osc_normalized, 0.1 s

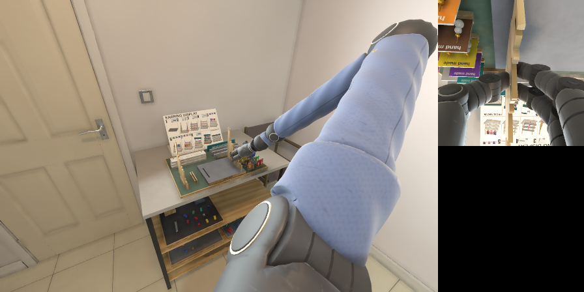R 418 -924 93, 63 -35 -69, 53 85 5, 0, tips 0 -11 176, 15 11 178, -15 11 178. Base. Head -62 28. Camera 94 -90 654, 41 -77 -48, -88 -47 0

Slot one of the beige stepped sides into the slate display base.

[0.003, 0.000, -0.009, 0.001, 0.007, 0.000, 1.00, 0.000, 0.000, 0.000, 0.000, 0.000, 0.000, 0.000, 0.000, 0.000, 0.000, 0.000, 0.000, 0.000, 0.000]
